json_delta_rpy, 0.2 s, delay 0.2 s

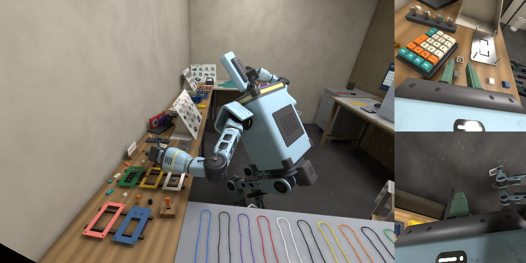R 461 -413 192, -1 0 -100, -98 22 1, 0. L 356 538 38, 56 -64 -52, -75 -66 1, 28. Base. Camera -435 1009 645, 66 -60 -46, -68 -74 -1

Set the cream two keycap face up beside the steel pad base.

{"left": {"position": {"x": 7.3, "y": -8.6, "z": -10.9}}}
